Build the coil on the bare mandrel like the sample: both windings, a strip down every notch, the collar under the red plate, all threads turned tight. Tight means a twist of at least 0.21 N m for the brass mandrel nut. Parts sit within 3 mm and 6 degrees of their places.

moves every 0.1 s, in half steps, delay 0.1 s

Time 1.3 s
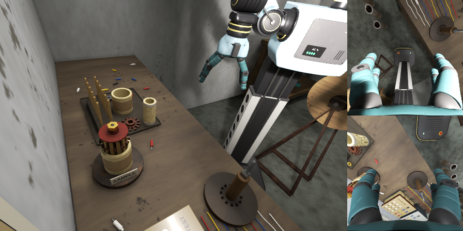C539 R548561373500600500599500486112t519434631i519566631m481566631r481434631e548478445 L638540324500600500401500514112t519566631i519434631m481434631r481566631e705497359

hold
L526494509
L552492519
L586488526
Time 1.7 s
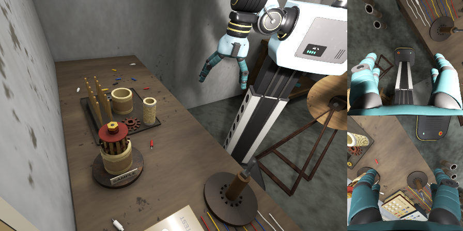C539 R548561373500600500599500486112t519434631i519566631m481566631r481434631e548478445 L640540324500600500401500514112t519566631i519434631m481434631r481566631e706497359

L610484534
L626482540
L634482544
L632482543500500500500
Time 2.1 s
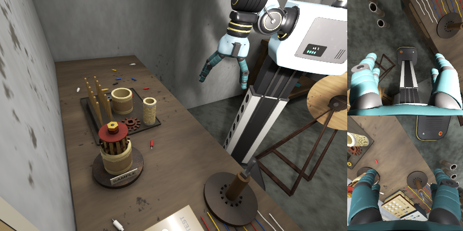C539 R548561373500600500599500486112t519434631i519566631m481566631r481434631e548478445 L657538329500600500401500514112t519566631i519434631m481434631r481566631e723496360

L626484540
L607486535e594506538
L584488528
L554492517
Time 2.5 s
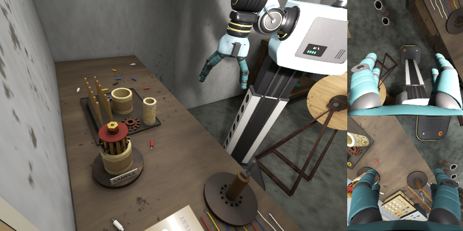C539 R548561374500600500599500486112t519434631i519566631m481566631r481434631e548478445 L676535335499600499401499514112t519566631i519434631m481434631r481566631e743497365

L528496511
hold
hold
hold
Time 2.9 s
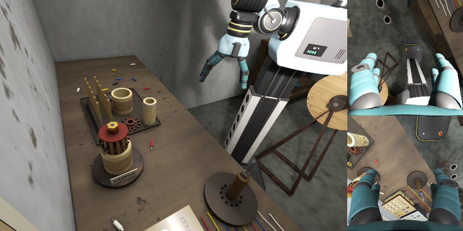C539 R548561373500600500599500486112t519434631i519566631m481566631r481434631e548478445 L681535337500600500401500514112t519566631i519434631m481434631r481566631e749497368

hold
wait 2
L505498504
hold
hold
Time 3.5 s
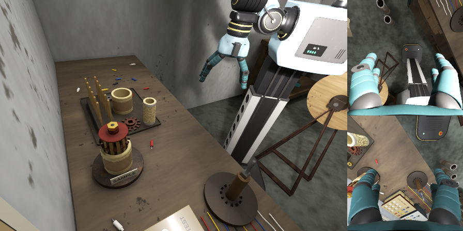C539 R548561373500600500599500486112t519434631i519566631m481566631r481434631e548478445 L681535337500600500401500514112t519566631i519434631m481434631r481566631e749497368

hold
hold
B499497502
B497489506
B495477513
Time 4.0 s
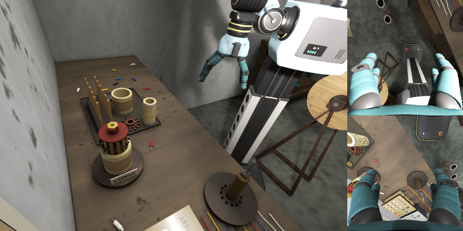C539 R548561373500600500599500486112t519434631i519566631m481566631r481434631e548478445 L681534337500600500401500514112t519566631i519434631m481434631r481566631e749497369

B492466519
B489456524
B488448528
B487443531
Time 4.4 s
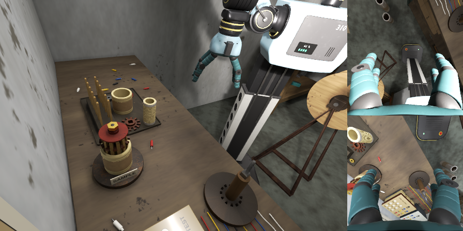C539 R540560373500600501600500491112t519434631i519566631m481566631r481434631e535478445 L675535343500600500400500509112t519566631i519434631m481434631r481566631e740497378

B487442532
B487444532
B488448530
B489454526
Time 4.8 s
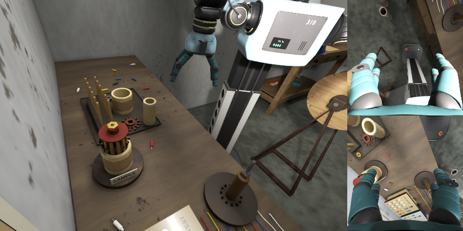C539 R523561371500600500600500501112t519434631i519566631m481566631r481434631e512478441 L659534354500600500400500499112t519566631i519434631m481434631r481566631e722497395

B491462521
B494472515
B496485509
hold
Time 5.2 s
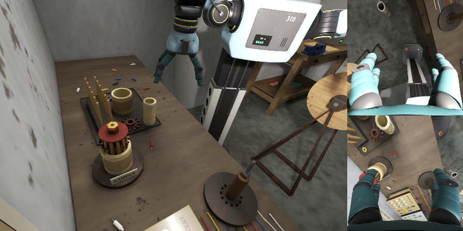C539 R511561368501600500600499507112t519434631i519566631m481566631r481434631e497478437 L649534361500600500400500493112t519566631i519434631m481434631r481566631e710497406

hold
hold
hold
hold
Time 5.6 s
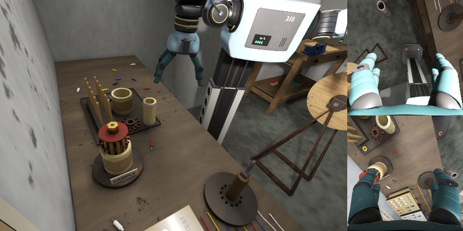C539 R513560367500600500600500508112t519434631i519566631m481566631r481434631e496478437 L650535361500600500400500492112t519566631i519434631m481434631r481566631e709497407

hold
R493498505
R485496511499498504500
R468494522499494507500
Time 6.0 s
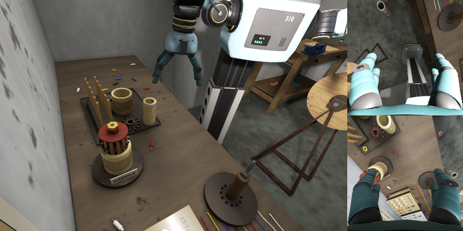C539 R511561368500600500600500508112t519434631i519566631m481566631r481434631e496478438 L649534361500600500400500492112t519566631i519434631m481434631r481566631e709497406

R443492538498492511500e492508546
R419494554500488513500e488518566
R405498571500486513500e485528582
R400508585501482514500e486538593
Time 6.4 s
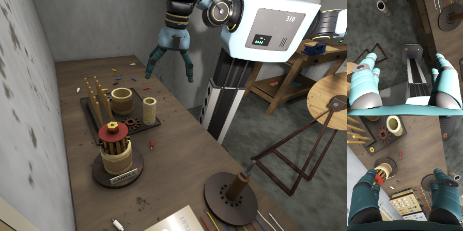C539 R503560372496600499599504512112t519434631i519566631m481566631r481434631e495479444 L649534361500600500400500492112t519566631i519434631m481434631r481566631e709497406

R404518596504480511500e485550600
R415534604506476508500e485566600 L503500503
R434548604507472504500e486582599
R458564598507468498500e487594592
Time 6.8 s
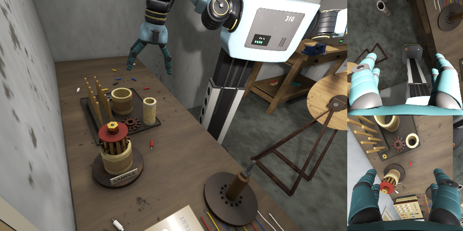C539 R487562386490600499597510523112t519434631i519566631m481566631r481434631e492487461 L649534361500600500400500492112t519566631i519434631m481434631r481566631e709497406

R479574585507466495500e489602580
R499578568505464491500e491608566
R517576551504462490500e494604547
R527570533504464490500e494596534
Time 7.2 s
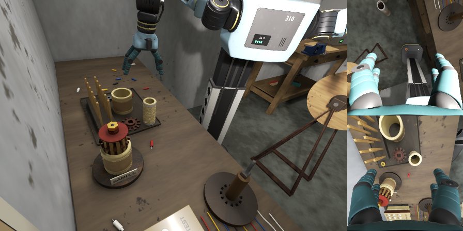C539 R481573401493600500591506540112t519434631i519566631m481566631r481434631e491502475 L649534361500600500400500492112t519566631i519434631m481434631r481566631e709497406

R531558522502468491500e496580520
R528544514501474493500e498564514
R520528507500482494500e499542510
R512514505
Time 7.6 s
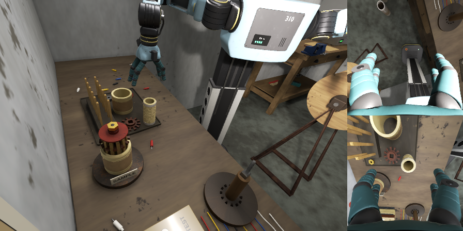C539 R485584405499600500582501557112t519434631i519566631m481566631r481434631e490516480 L649534361500600500400500492112t519566631i519434631m481434631r481566631e709497406

hold
hold
hold
hold
hold
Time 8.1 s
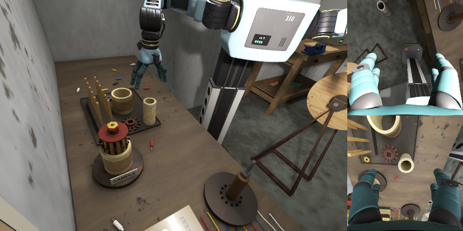C539 R487586405500600500580500560112t519434631i519566631m481566631r481434631e490519481 L649534361500600500400500492112t519566631i519434631m481434631r481566631e709497406

R503498503
R505496504
hold
hold
hold
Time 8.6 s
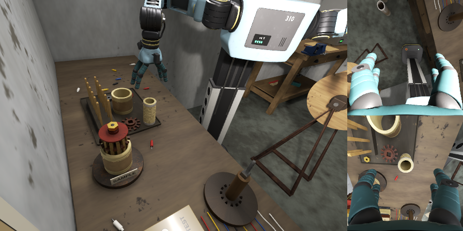C539 R487585405500600500580500560112t519434631i519566631m481566631r481434631e490519481 L649534361500600500400500492112t519566631i519434631m481434631r481566631e709497406

R502482504t500504500i500496500m500496500r500504500
R502470504t500512500i500488500m500488500r500512500
R503488503t500512500
R503524503t500511500i500489500m500489500r500511500
R502568501t500511500i500490500m500490500r500510500e491506489
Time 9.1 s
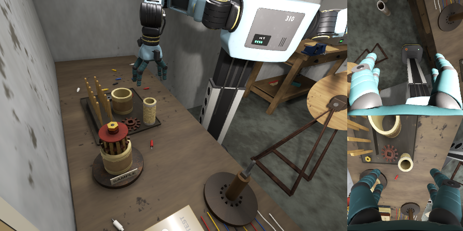C539 R487583406500600500580500560096t519444631i519557632m481557632r481443632e491519482 L649534361500600500400500492112t519566631i519434631m481434631r481566631e709497406

R502594501t500511500i500489500m500489500r500511500e486510480
R500600503t500510500i500489500m500489500r500511500e484510478
R502590504t500504500i500496500m500497500r500504500e486510480
R502570504t500503500i500496500m500496500r500504500e487506484
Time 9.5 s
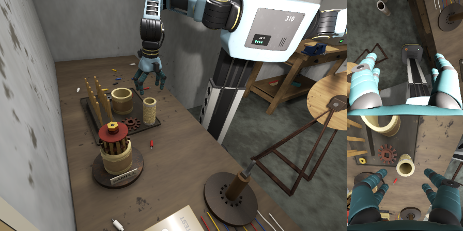C539 R487596405500600500580500560071t519457631i519545632m481545632r481455632e489520479 L649534361500600500400500492112t519566631i519434631m481434631r481566631e709497406

R502548504t500502500i500497500m500497500r500503500
R503528503t500509499i500486499m500485499r500514499
R503512503t500503500i500496500m500496500r500504500
Rt500498500i500501500m500501500r500499500
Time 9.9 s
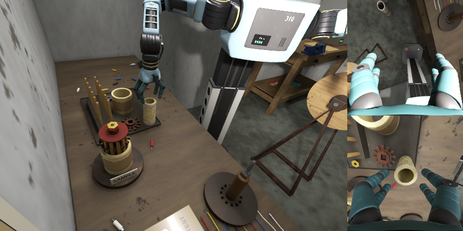C539 R487605405500600500580500560061t519462631i519539631m481539632r481461632e487521476 L649534361500600500400500492112t519566631i519434631m481434631r481566631e709497406

Ri500505500r500495500
hold
hold
hold
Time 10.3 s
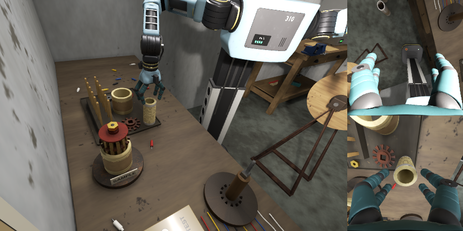C539 R487606406500600500580500560063t519460631i519540631m481539632r481460631e487521476 L649534361500600500400500492112t519566631i519434631m481434631r481566631e709497406

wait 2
R500510503
R502522504
R502530504
R502530504
hold
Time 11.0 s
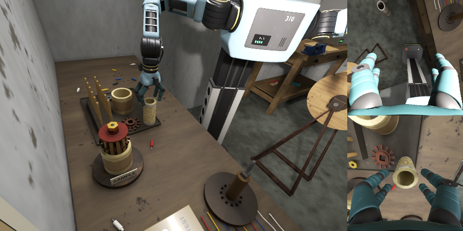C539 R487609406500600500580500560063t519460631i519540631m481539632r481460631e486521475 L649534361500600500400500492112t519566631i519434631m481434631r481566631e709497406

hold
hold
hold
Rt500505500i500495500m500495500r500505500
R502500501
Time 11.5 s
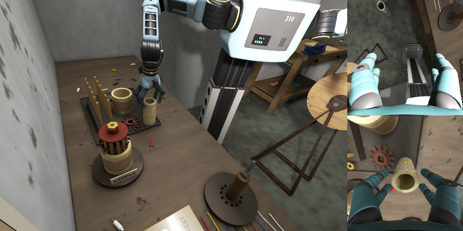C539 R487611406500600500580500560063t519460631i519540631m481539632r481460631e486521474 L649534361500600500400500492112t519566631i519434631m481434631r481566631e709497406

Rt500505500
Rt500505500i500495500m500495500r500505500
Rt500505500i500495500m500495500r500505500
Rt500505500i500495500m500495500r500505500
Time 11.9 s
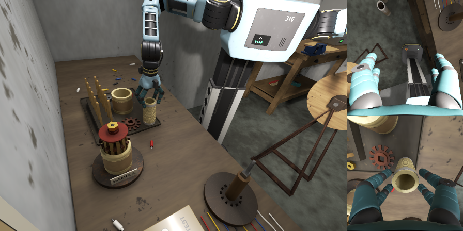C539 R487612406500600500580500560052t519466631i519535631m481535632r481465631e486521474 L649534361500600500400500492112t519566631i519434631m481434631r481566631e709497406

Rt500505500i500495500m500495500r500505500
Rt500505500i500495500m500500499r500505500
Rt500501500i500494500r500501500
Rt500504499i500494499m500492499r500506499
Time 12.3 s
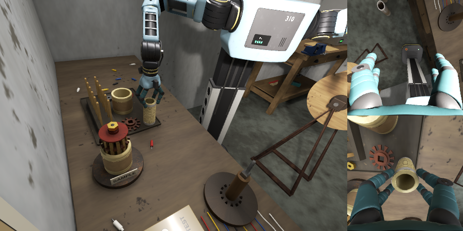C539 R487612406500600500580500560042t519471631i519530631m481532632r481470632e486521474 L649534361500600500400500492112t519566631i519434631m481434631r481566631e709497406

Rt500510497i500484496m500481496r500516496
Rt500516495i500475492m500473492r500525492
R500494503t500516495i500475491m500473492r500526491
R503476503
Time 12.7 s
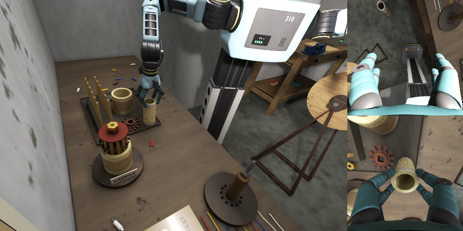C539 R487612406500600500580500560038t519473631i519528631m481530631r481471631e486521474 L649534361500600500400500492112t519566631i519434631m481434631r481566631e709497406

R506454500r500525492
R517432486i500476492e506500511
R533422468500496500500e497506495
R553420445500486500500e482512469
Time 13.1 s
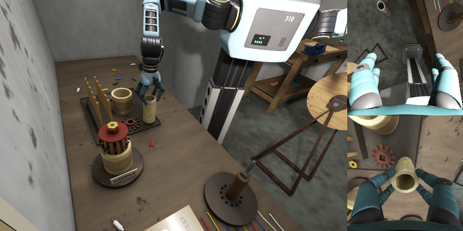C539 R488606405500600500580500560038t519474630i519527631m481529631r481471631e487520475 L649534361500600500400500492112t519566631i519434631m481434631r481566631e709497406

R568426427500472500500
R579432415500464500500
R586436410498462499500
R591440407498462499500
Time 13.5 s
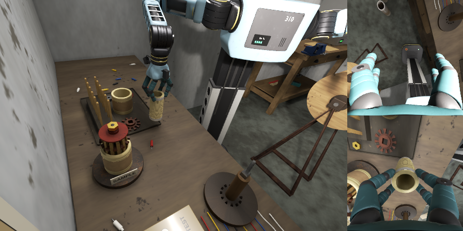C539 R497594394500600500572500569038t519474630i519527631m481529631r481471631e483522467 L649534361500600500400500492112t519566631i519434631m481434631r481566631e709497406

R591440407498464499500
R592440405497466500500
R591440404497466500500
R592440405498466499500
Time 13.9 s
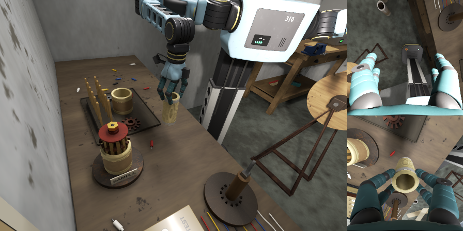C539 R511585379500600500557500582038t519474630i519527631m481529631r481471631e477524447 L649534361500600500400500492112t519566631i519434631m481434631r481566631e709497406

R591440404498466499500
R592440405498466499500
R592440405497468500500e542490362 Le498498499
R591440407498468499500e554486367
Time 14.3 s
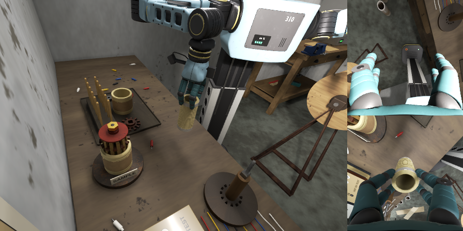C539 R526576362500600500540500592038t519474630i519527631m481529631r481471631e479525423 L649534361500600500400500492112t519566631i519434631m481434631r481566631e709497406

R591440407497468500500e565476376
R591440407498466499500e573480381
R589440405497466500500e581478390
R589440405497464500500e590476398
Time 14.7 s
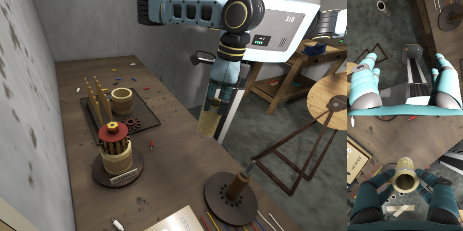C539 R541567347500600500522500598038t519474630i519527631m481529631r481471631e489522402 L649535361500600500400500492112t519566631i519434631m481434631r481566631e709497407

R589442405497464500500e598474408
R587444409497460500500e609470414
R584448412497460500500
R575464422497468500500
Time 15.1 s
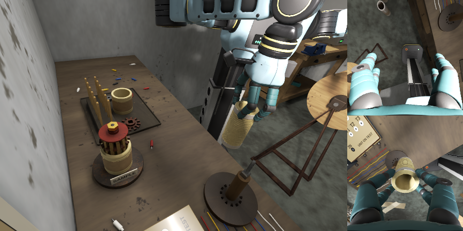C539 R555557331500600501501499600038t519474630i519527631m481529631r481471631e505518386 L649535361500600500400500492112t519566631i519434631m481434631r481566631e709497407

R562482434
R539504457
R518522479
R502522494
